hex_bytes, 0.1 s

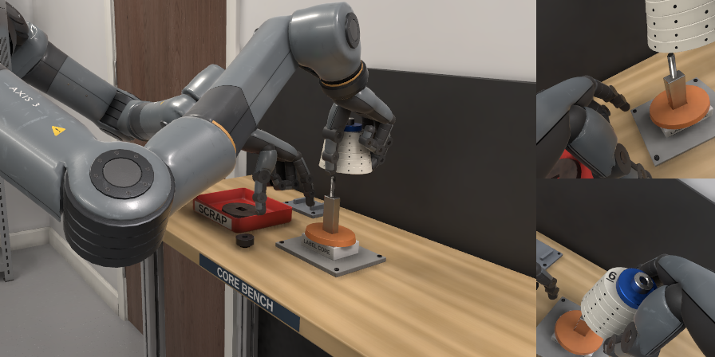R 129 186 821, -10 98 14, 81 0 59, 59, tips 17 10 124, 27 87 125, 6 84 125, -14 43 56. L 34 278 905, 14 97 -21, -80 -1 -60, 55, tips 16 2 124, 28 -95 125, 6 -43 74, -13 -40 66. Base. Camera 1210, 1 25 97, 100 -2 0

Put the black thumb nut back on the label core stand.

8517FC82280680D7F48908008008008008008008008008008008008007D68878177ED7848A96C7800800800800800800800800800800800800800800800
